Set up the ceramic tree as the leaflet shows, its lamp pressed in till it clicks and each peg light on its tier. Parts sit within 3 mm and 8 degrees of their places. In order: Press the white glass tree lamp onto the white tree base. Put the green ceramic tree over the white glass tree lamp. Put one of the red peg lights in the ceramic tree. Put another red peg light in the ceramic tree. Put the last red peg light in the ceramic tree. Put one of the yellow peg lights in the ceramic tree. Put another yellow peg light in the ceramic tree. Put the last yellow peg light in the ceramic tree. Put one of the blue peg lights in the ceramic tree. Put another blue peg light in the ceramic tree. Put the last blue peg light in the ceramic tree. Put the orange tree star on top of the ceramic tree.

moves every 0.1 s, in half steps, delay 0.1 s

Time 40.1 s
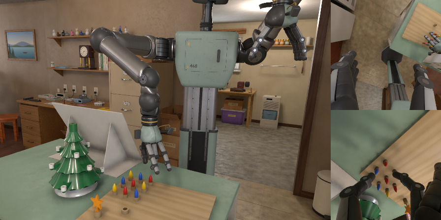C512 R489594453501600497551497414038t500467645i523602629m500523647r477601630e437481493 L589493441500600501400500510126t500576645i523426647m500426647r477426647e634416503

R499514502500500500500t500509497i500498502m500484494r500499501
R499504504t500503500i500500501m500501500r500501499
Rt500503499m500499500
Rt500501501m500508503r500502498
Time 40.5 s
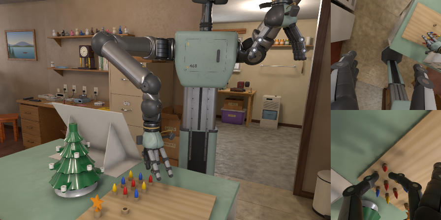C512 R490599453501600497550496414019t500476644i523602630m500513644r477601631e439484492 L589493441500600501400500510126t500576645i523426647m500426647r477426647e634416503

hold
hold
R500498500r500503497
R498498499m500501500
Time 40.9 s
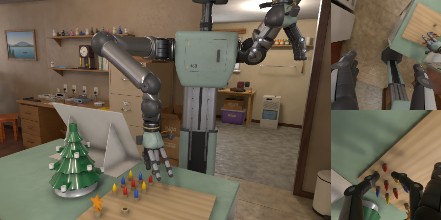C512 R490599453501600496550496414026t500477645i523602629m500520646r477601631e439484492 L589493441500600501400500510126t500576645i523426647m500426647r477426647e634416503

hold
hold
hold
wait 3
R499510504t500503500m500498500r500502498
